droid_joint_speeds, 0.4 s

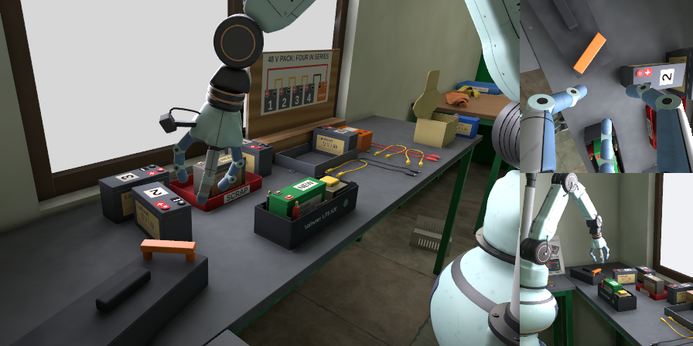R joints -40 16 112 -13 30 84, 375 313 173, 20 14 -97, 82 -57 9, 66, tips 0 -41 147, 35 20 147, -35 21 147. Torso joints 247. Base. Camera -140 639 438, 69 -62 -37, -65 -76 4

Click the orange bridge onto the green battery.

[-0.17, 0.60, -0.79, 0.18, 0.72, 0.33, 0.53, 0.000, 0.000, 0.000, 0.000, 0.000, 0.000, 0.000, 0.000, 0.000, 0.000, 0.000, 0.000, 0.000]
